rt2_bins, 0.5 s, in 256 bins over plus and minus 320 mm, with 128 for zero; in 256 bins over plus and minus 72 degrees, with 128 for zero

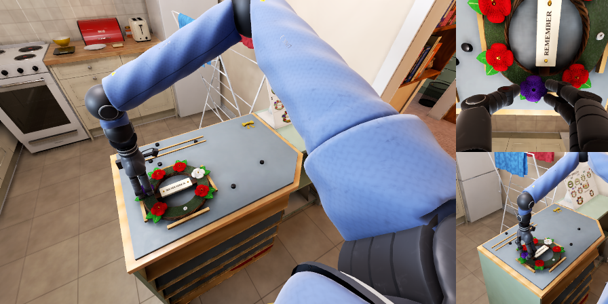R 688 12 81, 1 1 -100, -100 5 -1, 45, tips 0 -34 176, 15 34 178, -15 35 178. Base. Camera 130 -44 683, 65 -35 -68, -48 -88 0

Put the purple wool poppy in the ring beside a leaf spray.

0 128 128 123 128 128 128 204 128 128 128 128 128 128 128 128 128 128 128 128
